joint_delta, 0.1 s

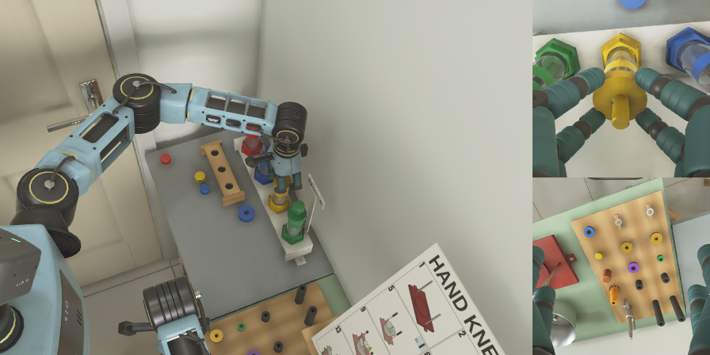R joints 92 13 -81 119 96 -97 17, 284 29 282, 0 0 -100, 0 100 0, 112, tips 19 -66 131, 19 66 131, -19 66 131, -19 -66 131. L joints 72 64 -76 79 -97 85 116, 513 428 164, 1 0 -100, -22 98 0, 21, tips 19 18 131, 19 -20 131, -19 -21 130, -19 20 130. Torso joints 742. Base. Camera 359 -248 1308, 9 51 -85, 100 -8 5

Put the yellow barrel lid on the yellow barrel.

Ri500500500m500500500 L495498498496499493498484t500489495i501519493m501519493r501480492 B500500500
